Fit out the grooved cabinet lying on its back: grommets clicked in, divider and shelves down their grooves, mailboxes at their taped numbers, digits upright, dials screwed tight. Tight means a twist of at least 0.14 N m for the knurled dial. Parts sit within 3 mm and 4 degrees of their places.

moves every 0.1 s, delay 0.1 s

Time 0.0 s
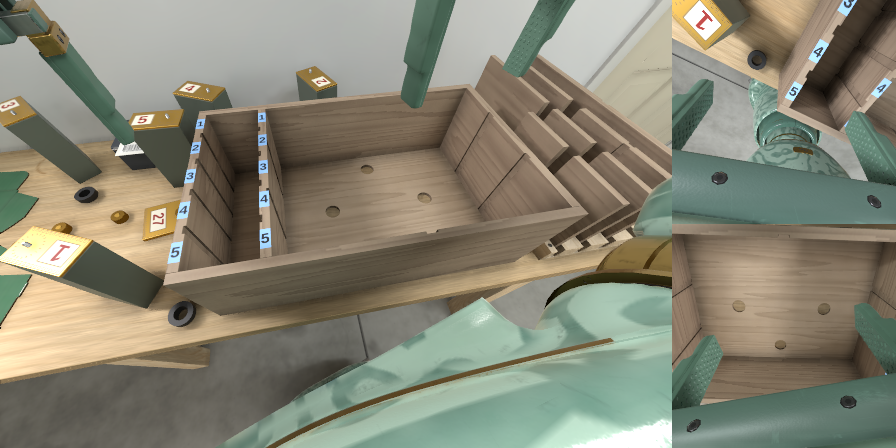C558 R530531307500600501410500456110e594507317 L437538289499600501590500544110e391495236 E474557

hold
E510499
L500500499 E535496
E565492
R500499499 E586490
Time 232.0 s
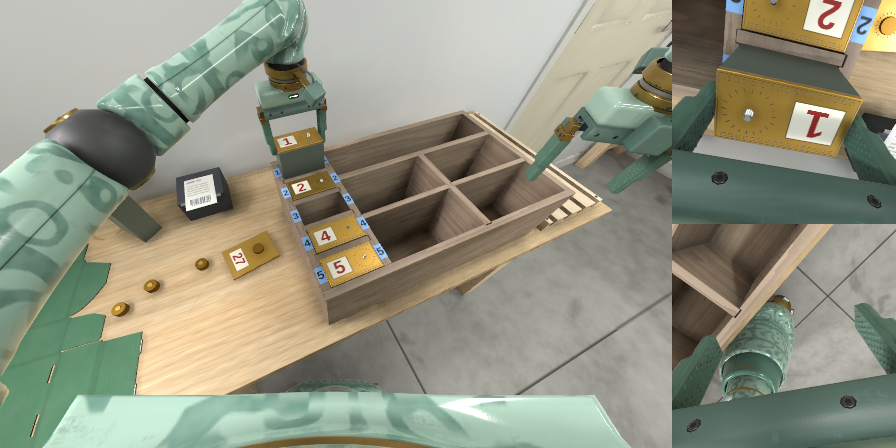C555 R594571319500600500598500480110e633532260 L478584359499600501408500460098e433546307 E500554

L500522499
L500515499
L499510499
L500507499
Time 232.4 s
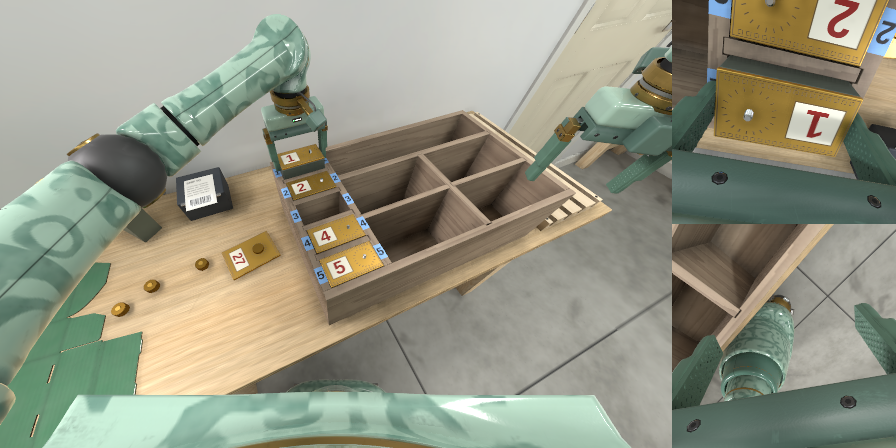C555 R594571319500600500598500480110e633532260 L478594359499600500408500460098e433554305 E500554

L500503499
hold
hold
hold
L500498499500500500509
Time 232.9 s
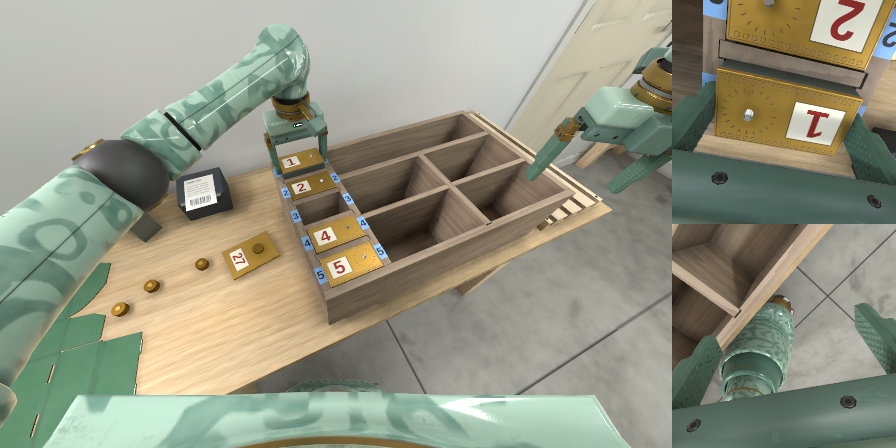C555 R594571319500600500598500480110e633532260 L478596359499600500408500460098e433555305 E500554

hold
L500498499500500500509
hold
L501498496
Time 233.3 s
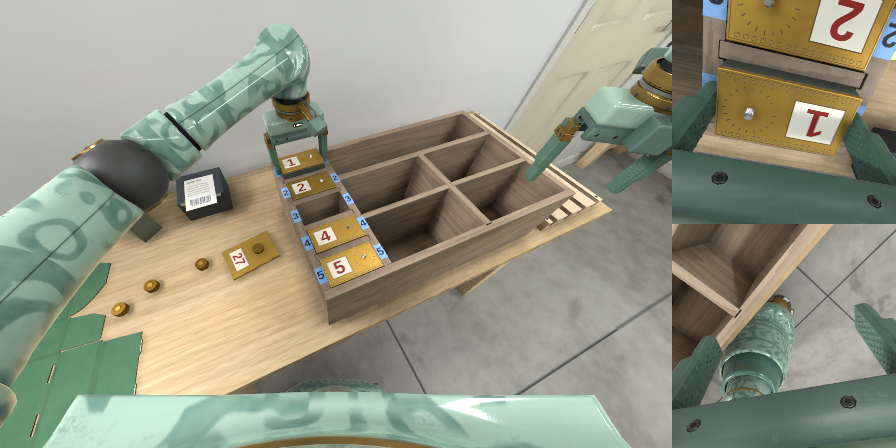C555 R594571319500600500598500480110e633532260 L478596359499600500408500460098e433555305 E500554

L503499492
L504498490500500500509
L504499489
L504498490
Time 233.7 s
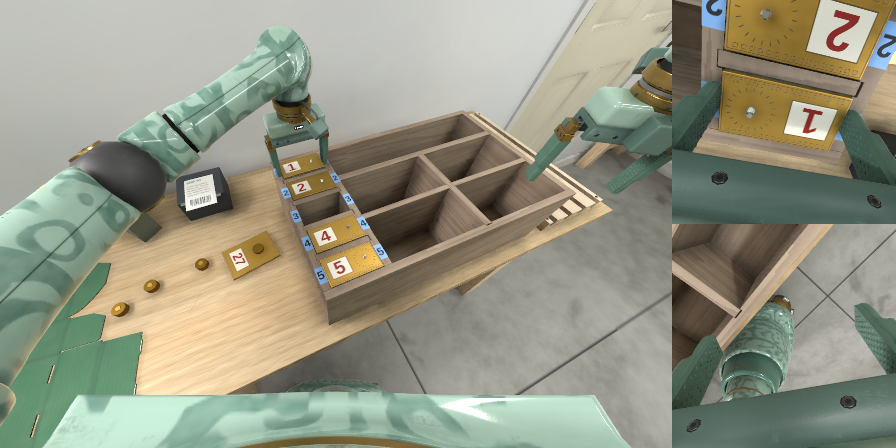C555 R594571319500600500598500480110e633532260 L479596357499600501409500459098e431556305 E500554

L504500490
L503499493
L501500497
L500499499
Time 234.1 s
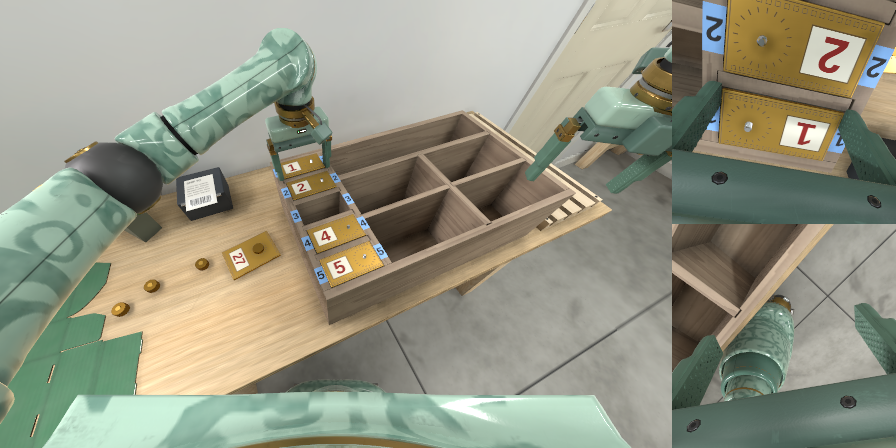C555 R594571319500600500598500480110e633532260 L481596354499600501408499460098e430556305 E500554

hold
L500500500500500500512
hold
hold
hold
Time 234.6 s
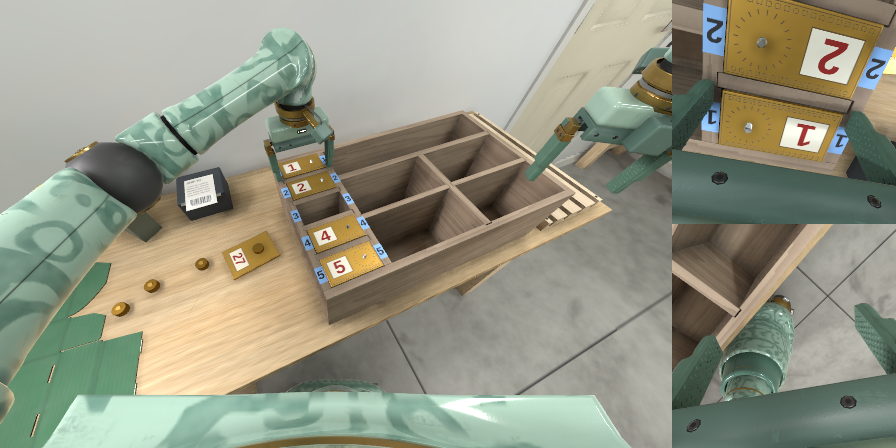C555 R594571319500600500598500480110e633532260 L481596354499600500408499460110e430556305 E500554

hold
hold
L500483499
L498468499500499500500
L487464499500494500500
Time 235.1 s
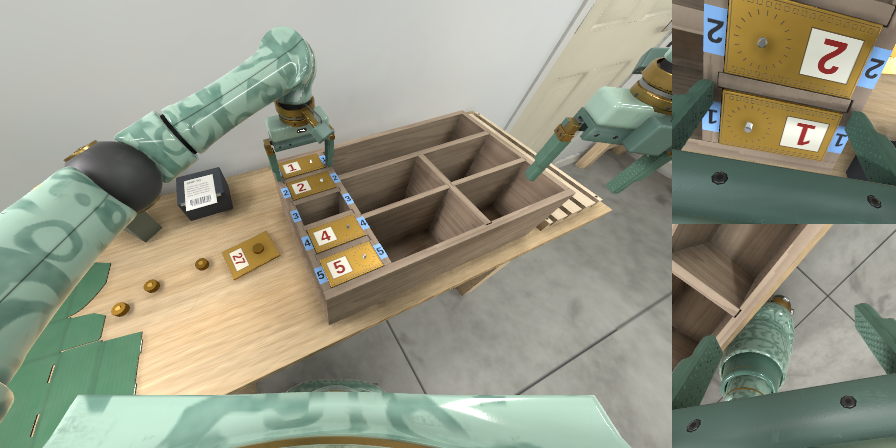C555 R594571319500600500598500480110e633532260 L481591354499600500409500460110e430551305 E500554

L474470498500487500500
L460484496500478500500
L450497495500472500500
L445503495500469500500
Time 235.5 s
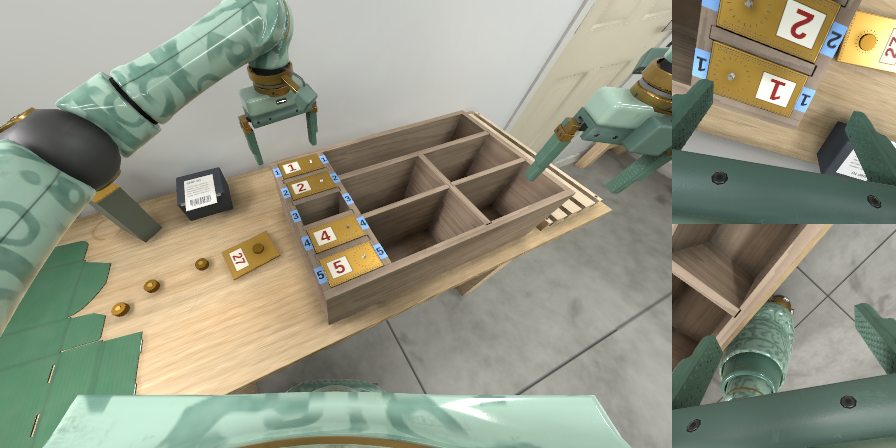C555 R594571319500600500598500480110e633532260 L471582353499600501418500443110e420545305 E500554

L445503495499469500500
L445503495499469500500
L445503495500469500500
L445504495500470500500
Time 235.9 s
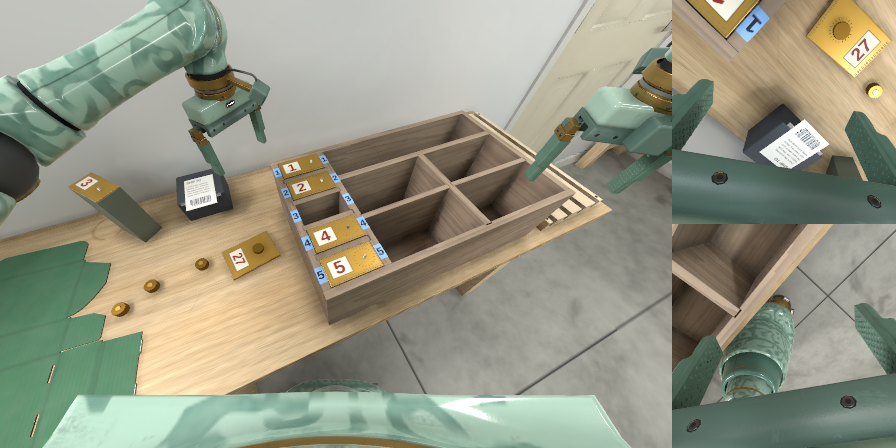C555 R594571319500600500598500480110e633532260 L447583351500600500453500412110e401544297 E500554

L444504495499470500500
L445504495499470500500
L444503495500469501500
L445503495500469501500
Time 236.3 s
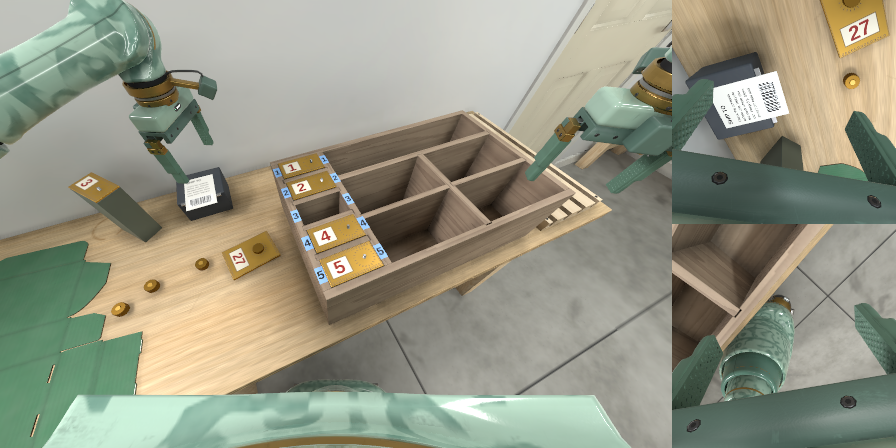C555 R594571319500600500598500480110e633532260 L420585348500600500502500400110e385542284 E500554

L446503495500470500500
L445504495500470500500
L445504495500470500500
L445504495500469500500
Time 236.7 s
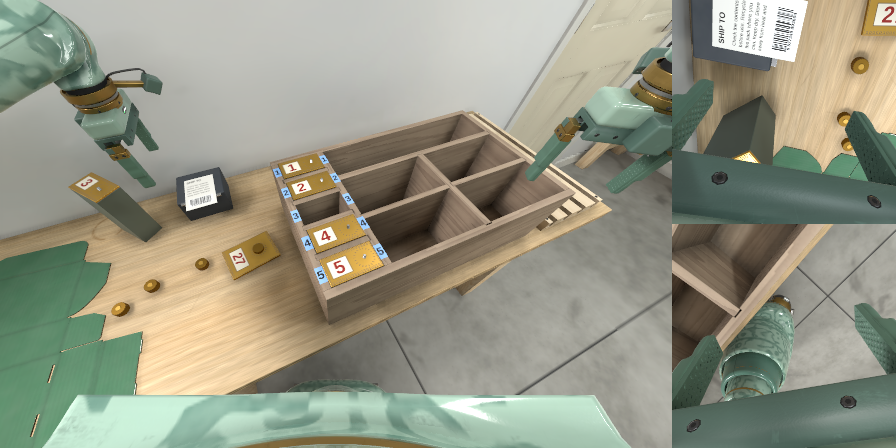C555 R594571319500600500598500480110e633532260 L396587346500600500547500411110e377541276 E500554

L446504495500470500500
L448503495500471500500
L452502495500474501500
L463502496500479501500
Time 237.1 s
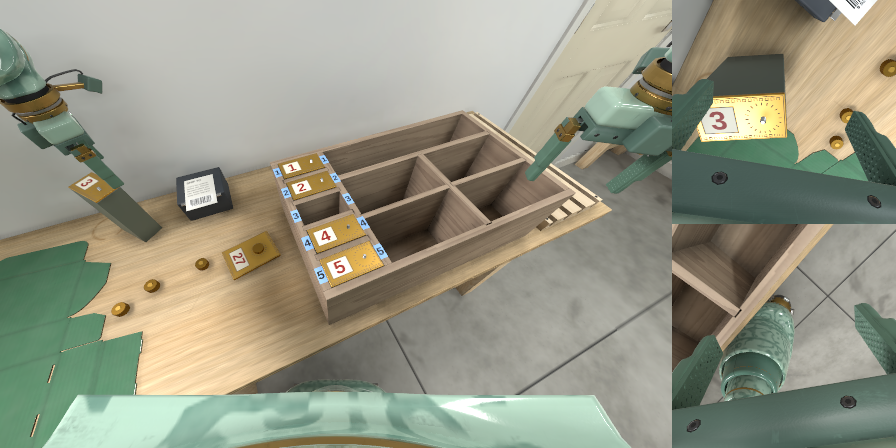C555 R594571319500600500598500480110e633532260 L374589343501600500580500440110e374541272 E500554

L475502497500486500500
L487500499500493500500
hold
L500499500500500501500
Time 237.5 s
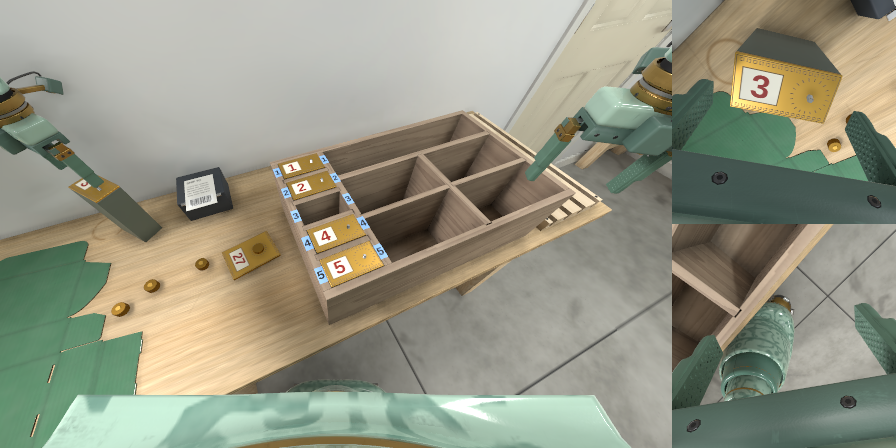C555 R594571319500600500598500480110e633532260 L364589342501600500590499456110e374541271 E500554

hold
L500501499
L501510498
L501519498
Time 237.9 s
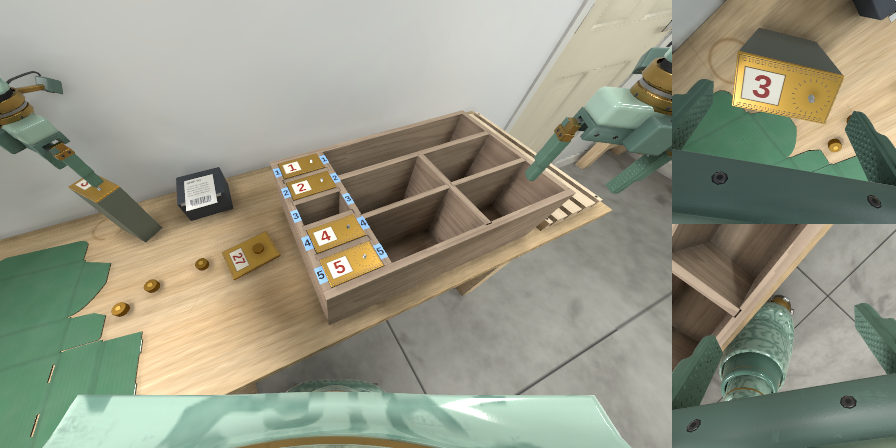C555 R594571319500600500598500480110e633532260 L364589342500600500590500456110e374541271 E500554

L501521498
L501519499
L501517499
L500515500
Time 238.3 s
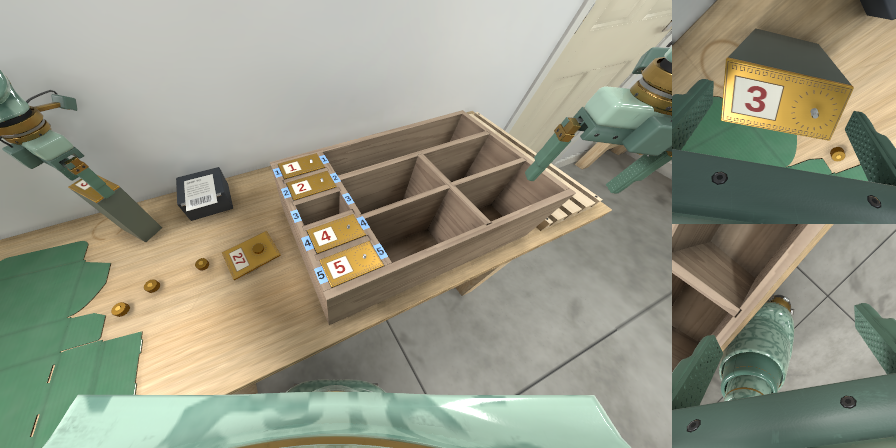C555 R594571319500600500598500480110e633532260 L365598342500600500590500456110e374544270 E500554

L500509499
hold
hold
hold
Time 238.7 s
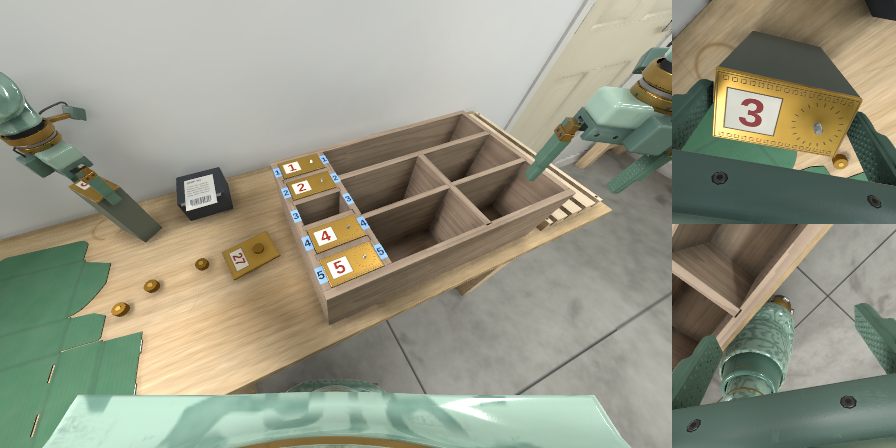C555 R594571319500600500598500480110e633532260 L365602342500600500590500456110e374546270 E500554

L500500500500500500460
L500500500500500500460
L500499500500500500460
L500499499500500500490
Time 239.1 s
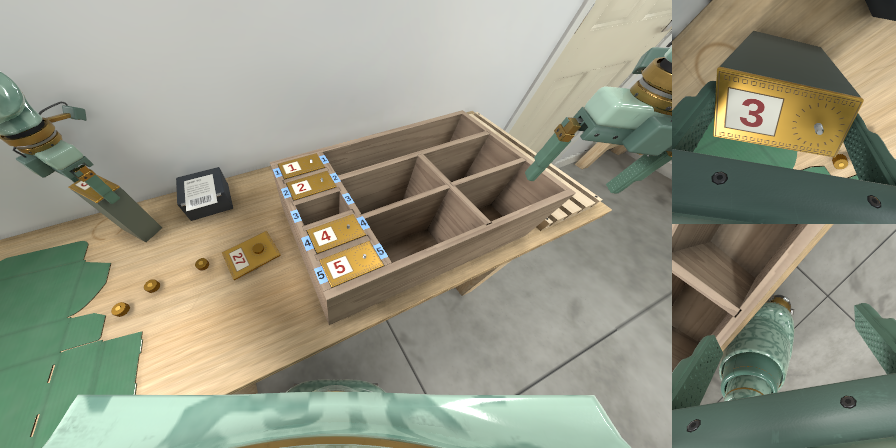C555 R594571319500600500598500480110e633532260 L365602342500600500590500456097e374546270 E500554

L500499499500500500490
L500499500500500500490
L500497500
L500484500
L500467499
L501452499
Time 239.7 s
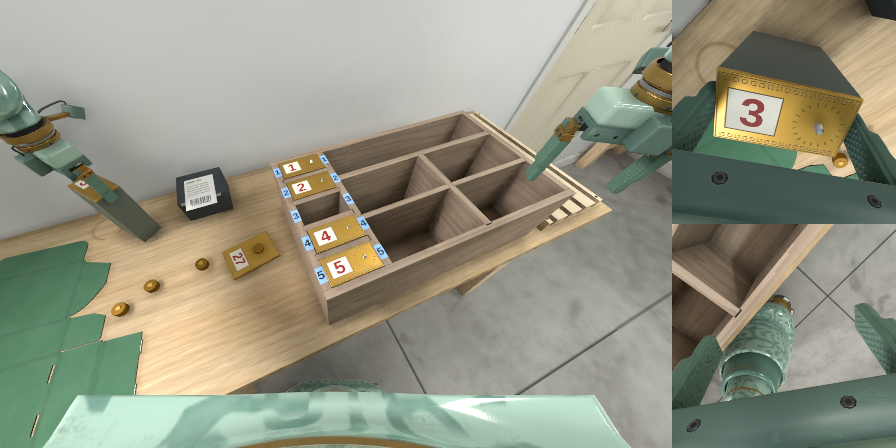C555 R594571319500600500598500480110e633532260 L365600342500600499590500456098e374545270 E500554

L502444500
L505442500
L510444499
L520448498
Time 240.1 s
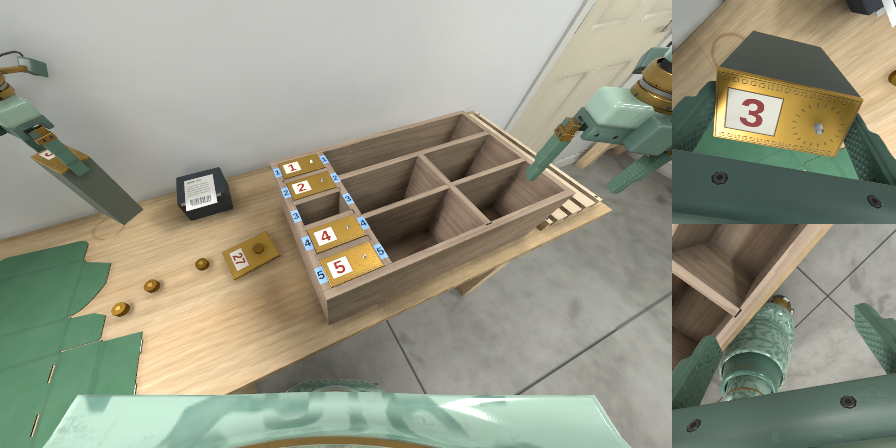C555 R594571319500600500598500480110e633532260 L365579342500600499590500456098e375537272 E500554

L530453497501499500500
L541462496501493500500
L548472494500487500500
L553482493500486500500
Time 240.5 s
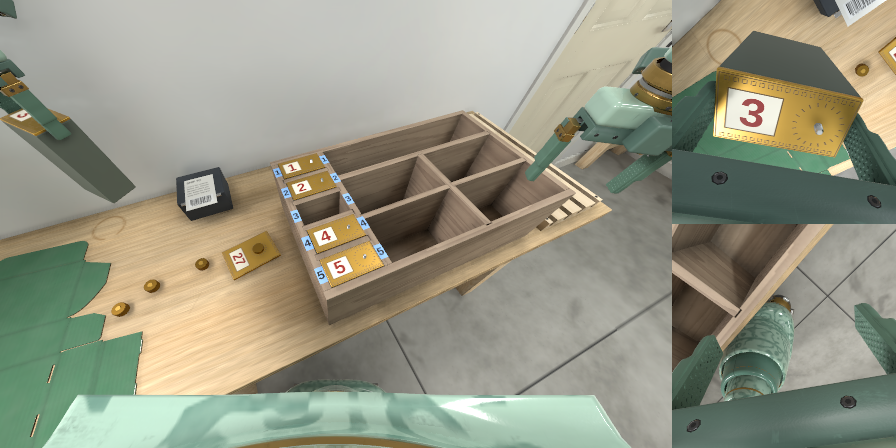C555 R594571319500600500598500480110e633532260 L377560341500600500592500460098e376528272 E500554

L555489493500487500500
L557493493500488499500
L557494493500488499500
L556495493500489499500
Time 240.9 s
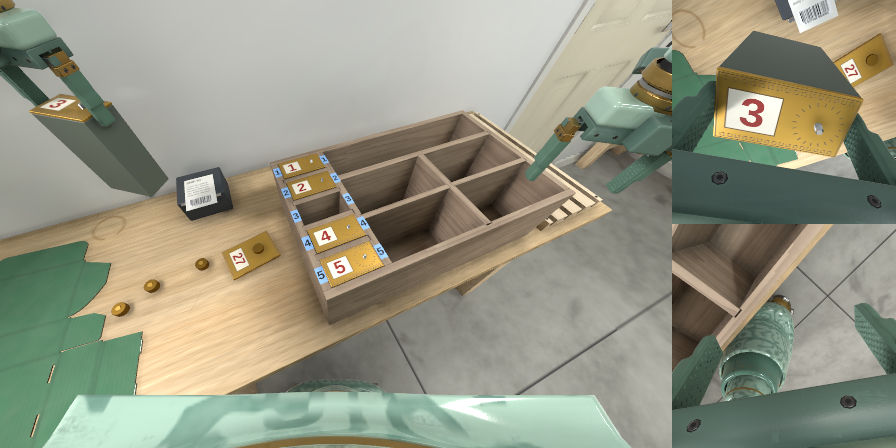C555 R594571319500600500598500480110e633532260 L400555338499600500598501479098e378523274 E500554

L556495493500489500500
L557495492500489500500
L557495492500489500500
L556495492500489499500
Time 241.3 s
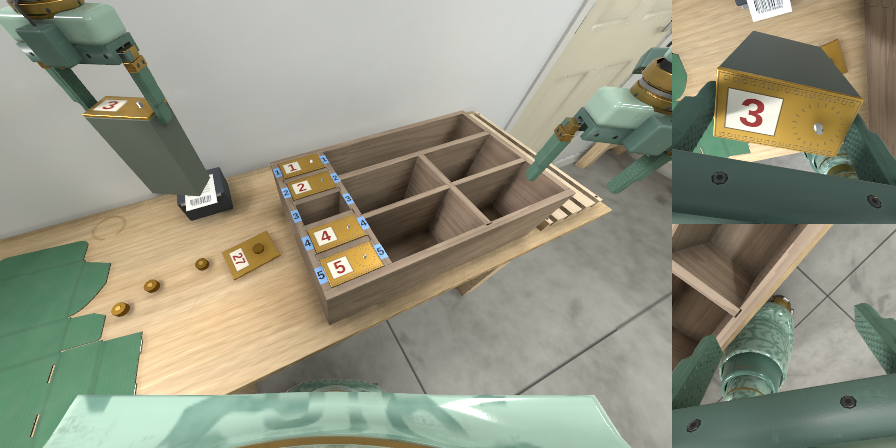C555 R594571319500600500598500480110e633532260 L427553335499600500600501497098e386515281 E500554

L557494493500489499500
L556495493500490500500
L556495492500490500500
L555495492500489499500
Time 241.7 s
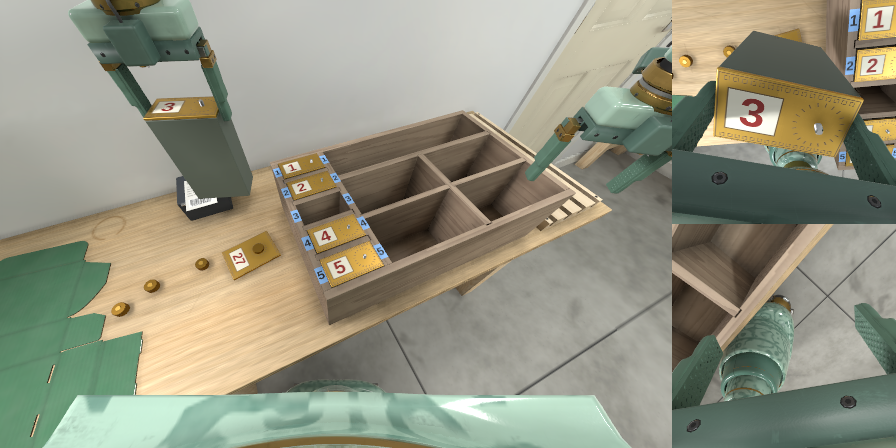C555 R594571319500600500598500480110e633532260 L448552333500600500599500511098e395510286 E500554

L556495492500489499500
L556495493500489500500
L555495493500489500500e542489513
L554496493500489500500
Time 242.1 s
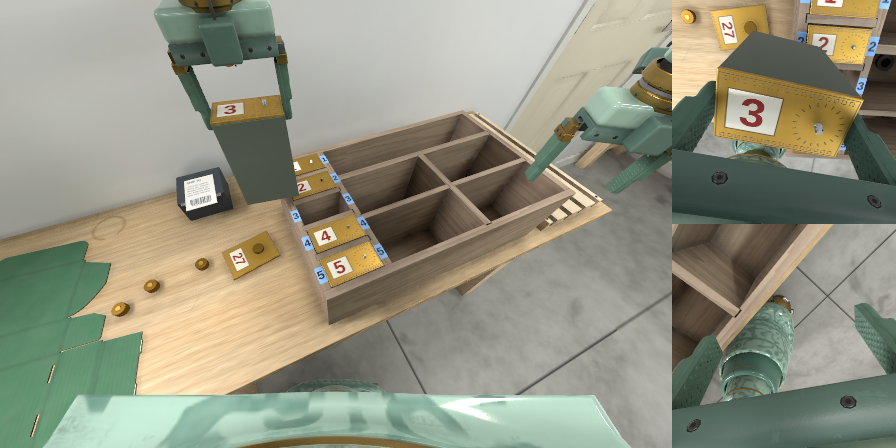C555 R594571319500600500598500480110e633532260 L471551330500600500596500527098e411503293 E500554

L549499493500489499500
L534507495
L517514497
L505511498500500500500
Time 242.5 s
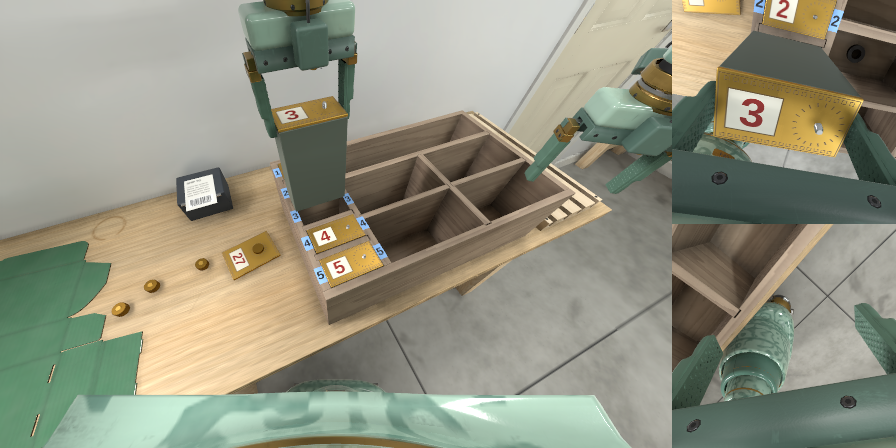C555 R594571319500600500598500480110e633532260 L490552328500600500591500541098e426501297 E500554

L501503499
hold
hold
L500504498
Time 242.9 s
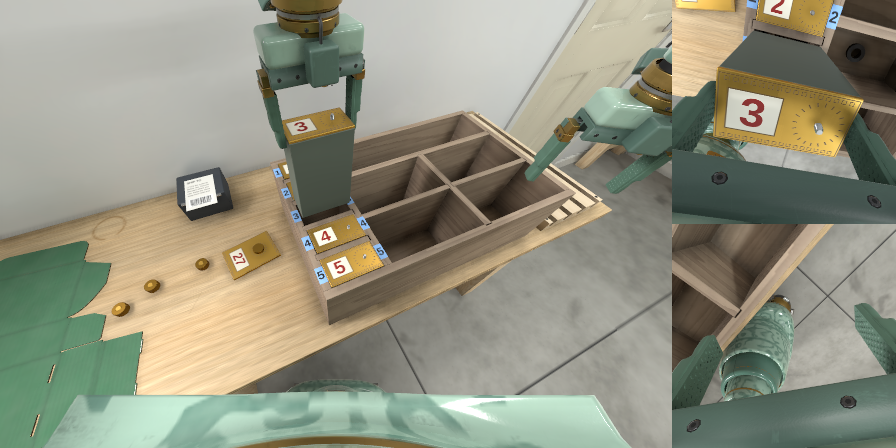C555 R594571319500600500598500480110e633532260 L492555328500600500591500541098e427502298 E500554

L501509497501500500500
L501510497
L500509498
L499509499
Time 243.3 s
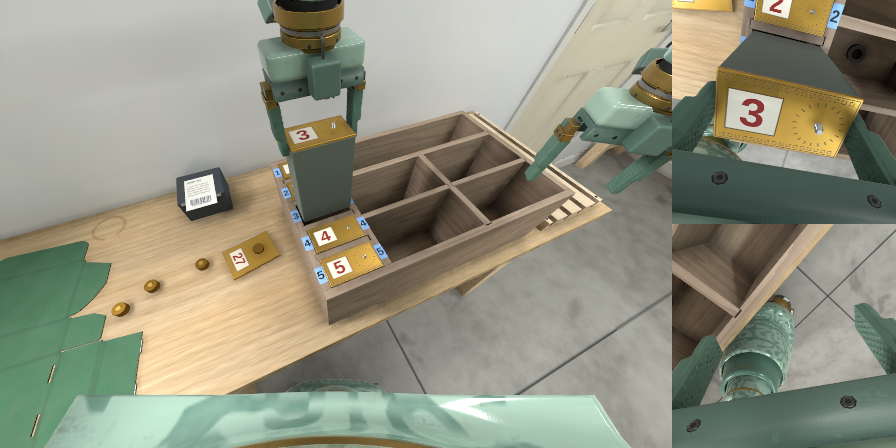C555 R594571319500600500598500480110e633532260 L492559328500600501591500541098e427503298 E500554

L499507499
L500504499
L500500499
hold
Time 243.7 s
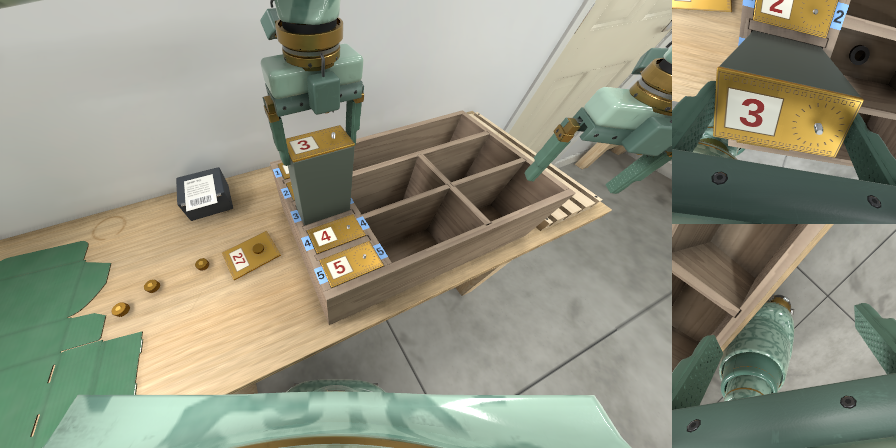C555 R594571319500600500598500480110e633532260 L492562327500600501591500541098e426505299 E500554

hold
L500510499
L500523499
L500532499500499500500
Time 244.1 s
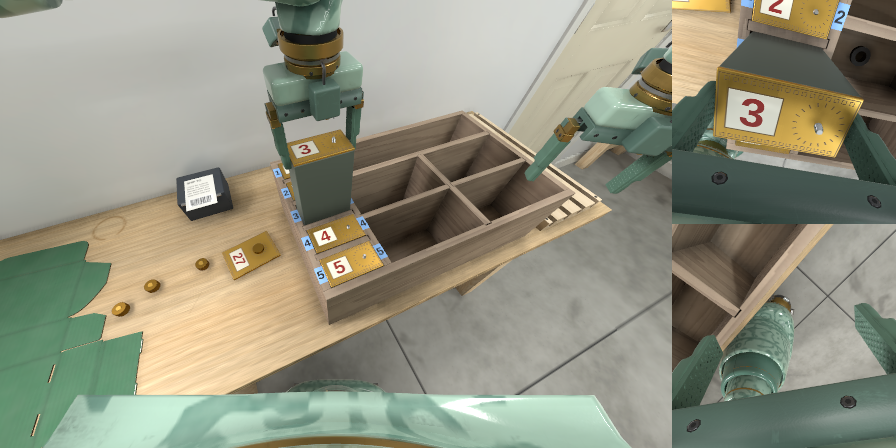C555 R594571319500600500598500480110e633532260 L492566327500600501591500541098e426506300 E500554

L499534499
L500535499500500500500
L500534499
L500532499
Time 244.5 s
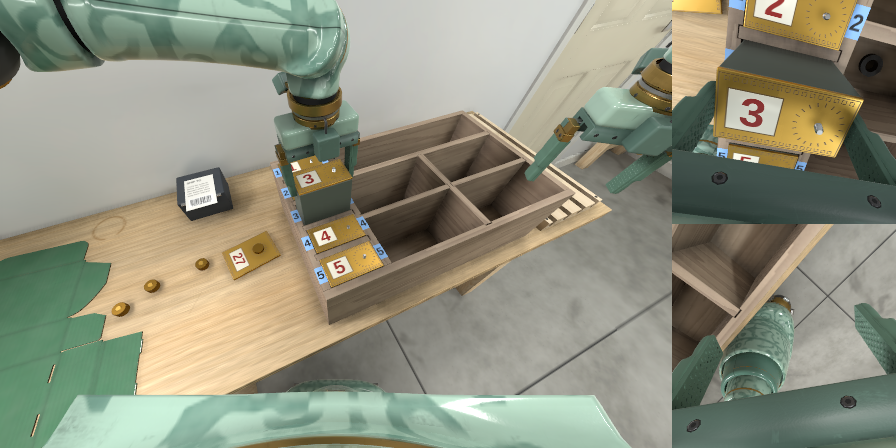C555 R594571319500600500598500480110e633532260 L492581328500600501591500541098e426515303 E500554

L499529499
L500522499
L500515499
L500510499e499512502
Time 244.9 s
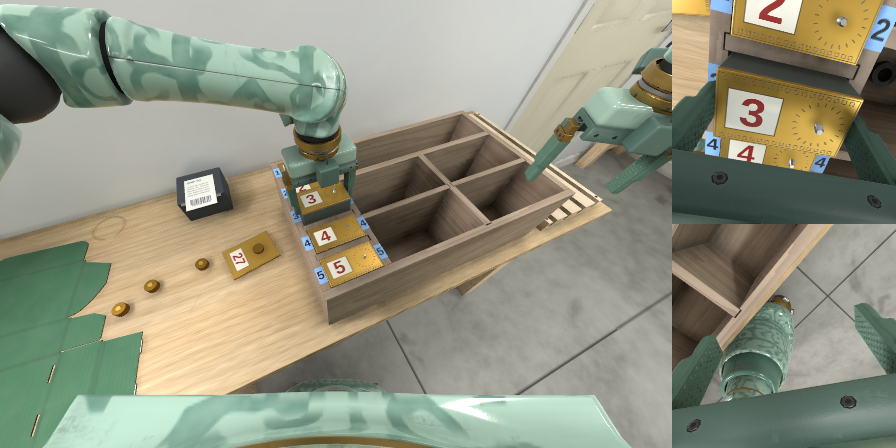C555 R594571319500600500598500480110e633532260 L492593327500600501591500541098e426522305 E500554

L500507499e498509501
L499503499
L500500499
hold
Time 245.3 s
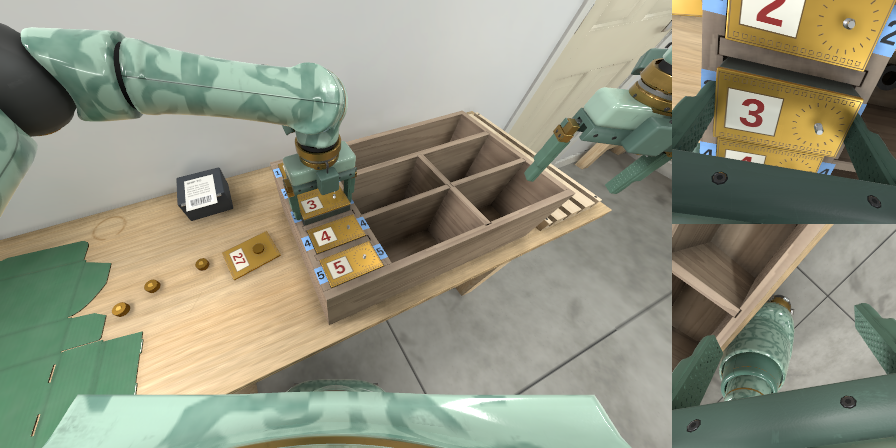C555 R594571319500600500598500480110e633532260 L492597328500600501591500541098e426526305 E500554

hold
L500498499500500499509
hold
L500498499500500500509
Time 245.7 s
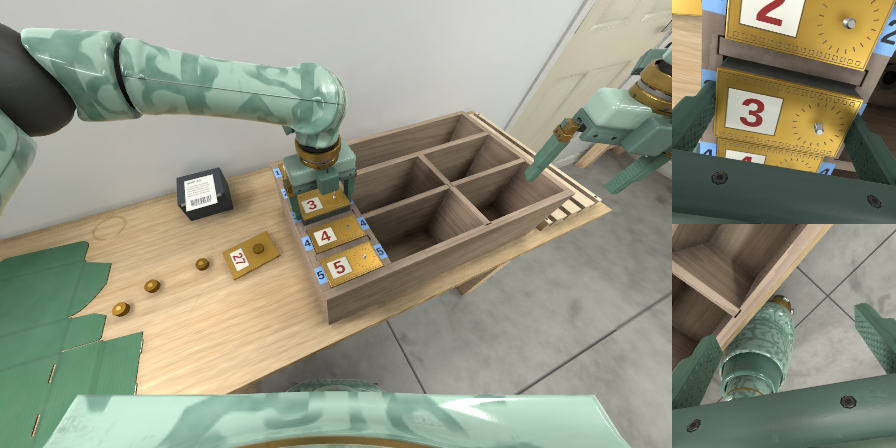C555 R594571319500600500598500480110e633532260 L492597327500600501591499541098e426526305 E500554

hold
L501500496
L503499493
L504498490
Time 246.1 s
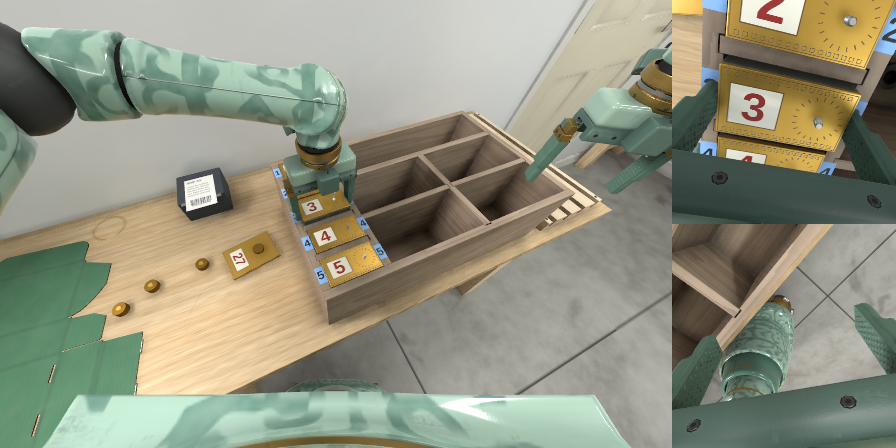C555 R594571319500600500598500480110e633532260 L492597327499600501591500541098e426526305 E500554

L505499488
L505500489
L504500490
L503498492
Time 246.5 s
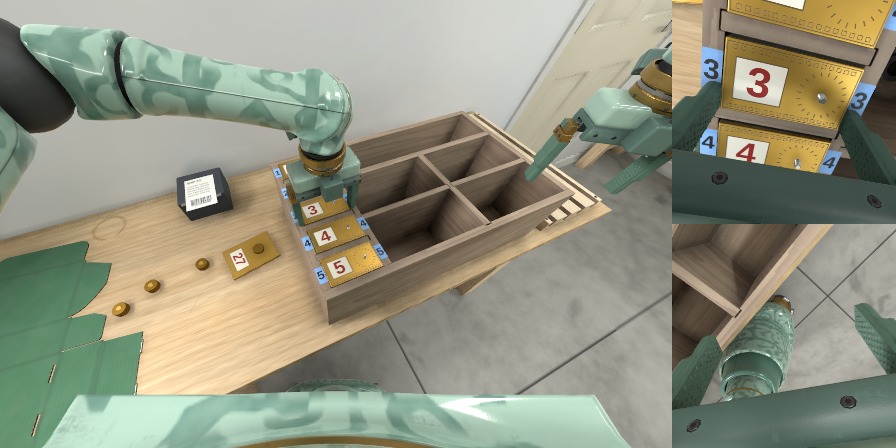C555 R594571319500600500598500480110e633532260 L494597323499600502591500541098e427525305 E500554

hold
L501499497500500500509
L500501499
L500500500
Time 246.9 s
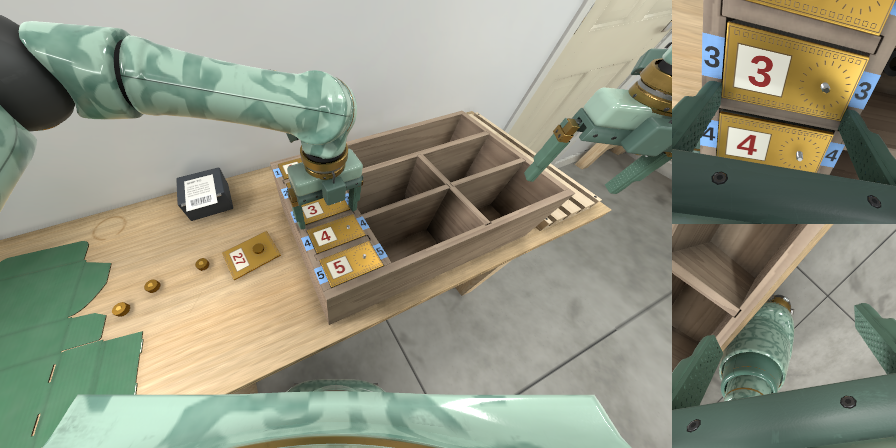C555 R594571319500600500598500480110e633532260 L495597322500600502591500541098e427525305 E500554

hold
hold
L499500500500500500512
hold
L500500499
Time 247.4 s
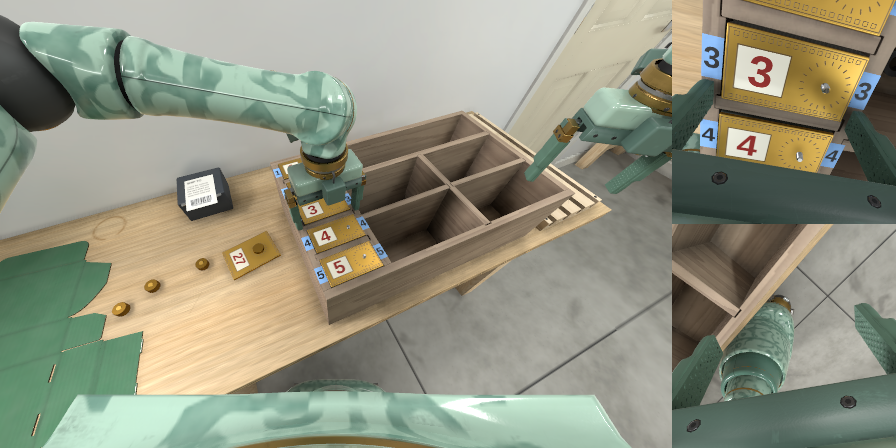C555 R594571319500600500598500480110e633532260 L495597322500600501591500541110e427525305 E500554

hold
L500492499
L500479499
L500476500500509500500
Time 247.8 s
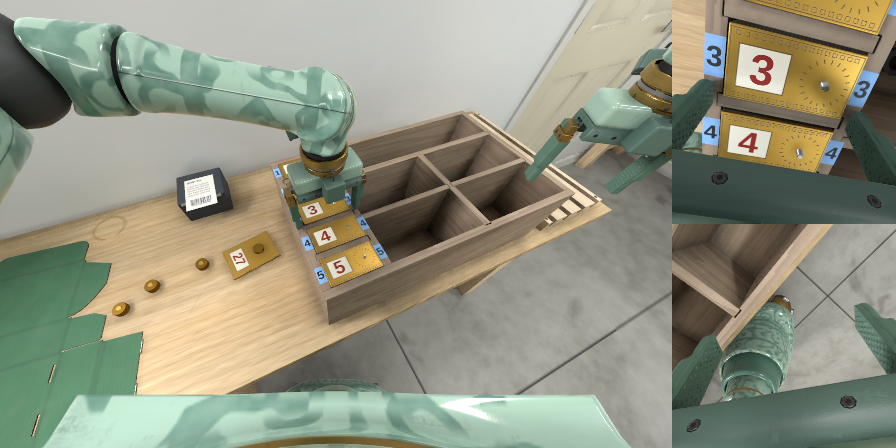C555 R594571319500600500598500480110e633532260 L495593322500600501591500541110e427522305 E500554

L500485500500526500500
L500495499499538500500
L499499500499542500500
L499499500500543500500
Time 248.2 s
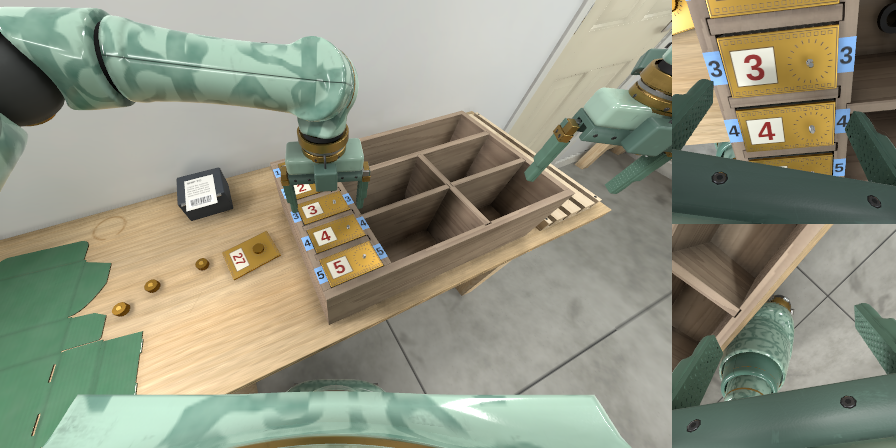C555 R594571319500600500598500480110e633532260 L495589322500600500600500501110e426523305 E500554

L500498499500544500500
L500499499500533500500
L500500499500516500500
hold
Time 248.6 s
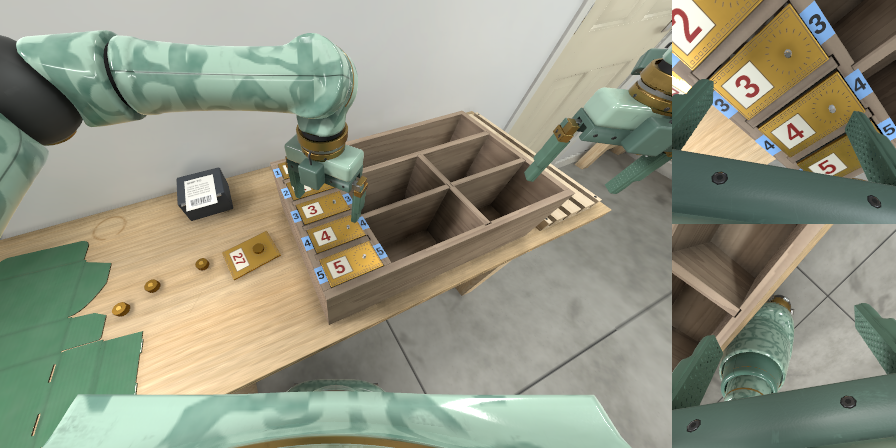C555 R594571319500600500598500480110e633532260 L495589322500600500586500449110e425529306 E500554

hold
hold
R500501500 L500499500e500503501
R500505500e500509502 L500498500e501505502
R500510500e501516503 Le499504502
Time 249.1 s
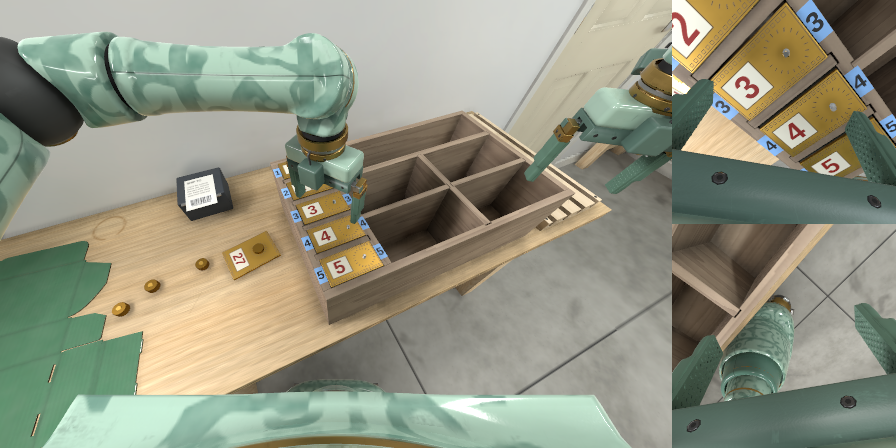C555 R594571319500600500598500480110e633533261 L495588322500600500586500449110e425530306 E500554

R500514500e501520503 Le499503503
R500516500e501522503 Le499504504
R500516499e501522503 Le499505504
R500514499e501520503 Le500504503
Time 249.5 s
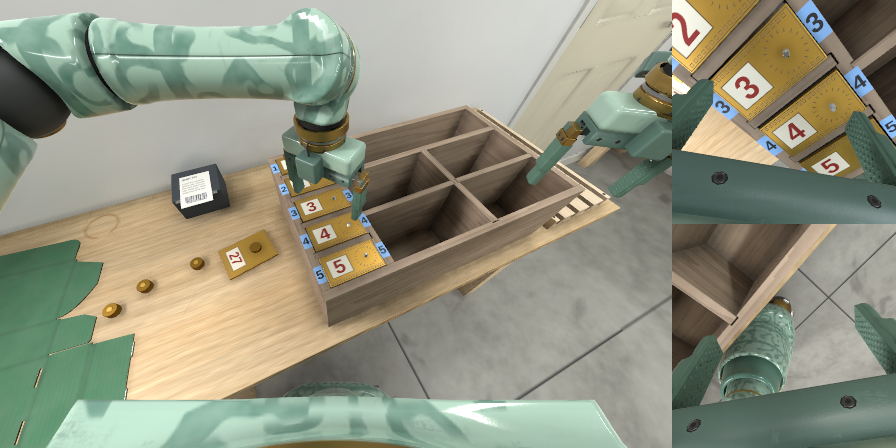C555 R594571317500600500598500480110e633534259 L495582319500600500586500449110e425526304 E500554

R500511499e501516502 L500500499e500504503
R500508498e501512502 Le500502501
Re500506501
R500499499
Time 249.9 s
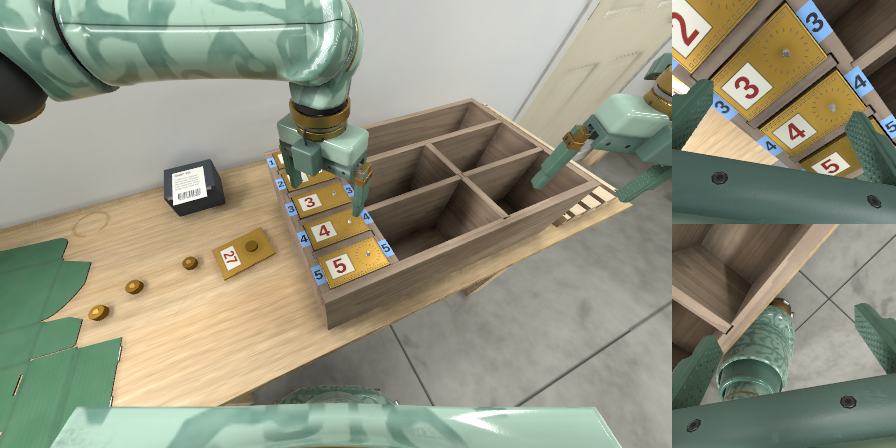C555 R594570314500600500598500480110e634536257 L495577317500600500586500449110e424521303 E500555

hold
hold
hold
L493488499500503500460
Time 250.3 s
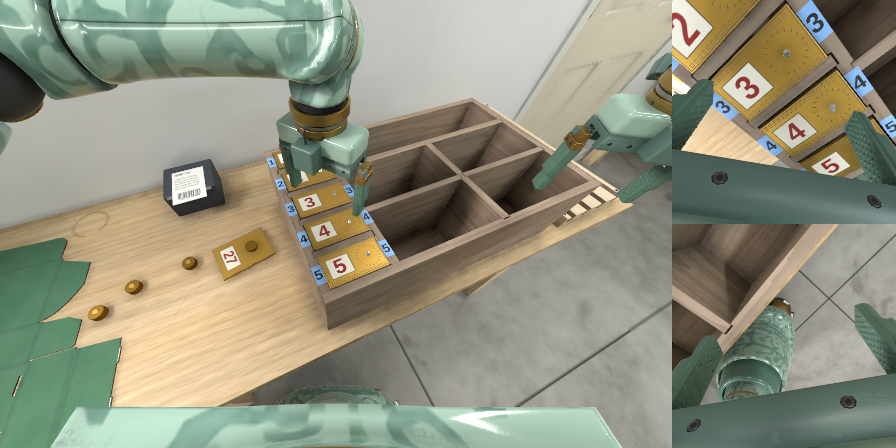C555 R594570314500600500598500480110e634536257 L495576317500600500586500449110e424521303 E500554

L483479498500506500460
L469490497500509500460
L457509496500511500476
R499500500 L452520496500510500500
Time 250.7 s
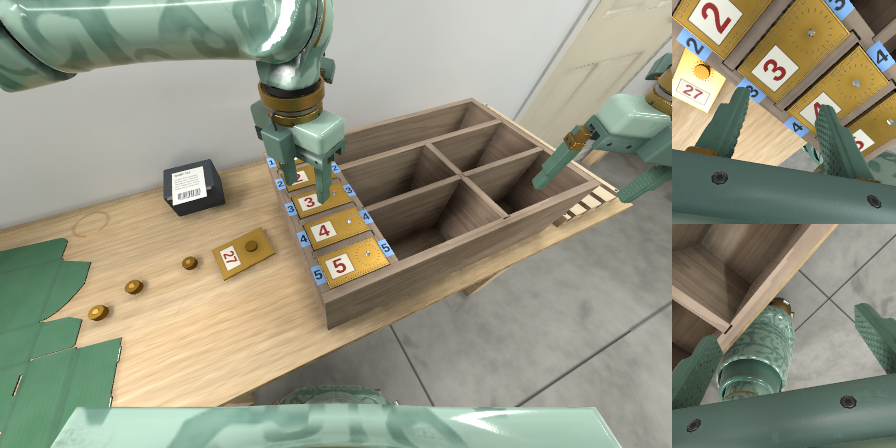C555 R594570314500600500598500480110e634536257 L485572316500600500580500440046e417519301 E500554

L452522496500509500500e456525484
L452522496500509501500e458526481
L452522496500508501500
L453522496500508500500
